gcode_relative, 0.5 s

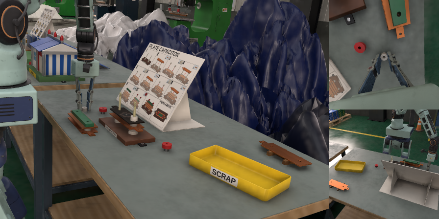R 392 418 24, 1 0 -100, -100 1 -1, 23. Base. Camera -79 -934 457, 51 81 -29, 86 -51 9

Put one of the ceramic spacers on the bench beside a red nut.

G91 G1 X0.5 Y0.6 Z-0.2 A0.0 B0.0 C0.0 S49.4
